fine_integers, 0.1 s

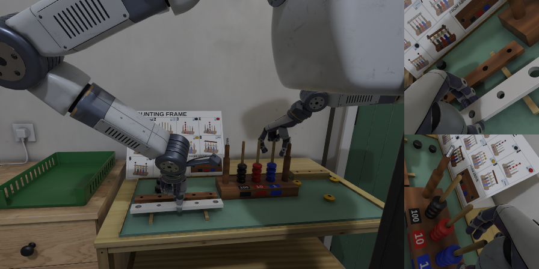R 452 -56 164, 0 0 -100, 71 70 0, 45, tips 15 17 124, 24 77 125, 6 77 126, -10 40 66, -22 39 59. L 327 283 48, 0 0 -100, -100 0 0, 27, tips 15 -27 124, 23 -68 125, 6 -68 125, -10 -40 61, -21 -40 55. Base. Camera -254 295 411, 96 -13 -25, -13 -99 2
45243,-5607,16420,12074,28970,-45,4527,1494,1658,12433,2366,7683,12534,607,7688,12550,-958,4028,6591,-2169,3919,5940,32661,28313,4827,22196,-22211,-6,2664,1496,-2662,12393,2305,-6830,12525,572,-6823,12495,-967,-4005,6075,-2086,-4018,5509,0,0,0

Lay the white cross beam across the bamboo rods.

45251,-6006,21402,12640,28733,-52,4532,1501,1667,12435,2359,7744,12535,605,7693,12547,-959,4049,6509,-2155,3920,5951,33346,26017,8944,22196,-22231,-5,1171,1706,-4825,11725,2179,-5648,12225,548,-5931,12138,-971,-4001,5902,-2094,-3985,5339,-1,-6,0
